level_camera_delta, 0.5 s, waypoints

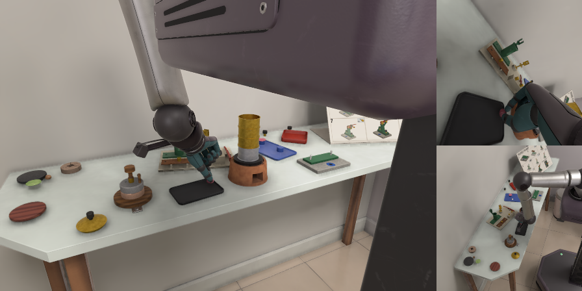R -25 320 625, 38 92 12, -6 -11 99, 0, tips 15 36 124, 16 56 125, 7 44 71, -10 41 63, -21 39 57. Base. Camera 352, 0 36 93, 100 0 0

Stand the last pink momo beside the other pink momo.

R545322521493474498500t500502499i501498500m500500500r500500500l500500500
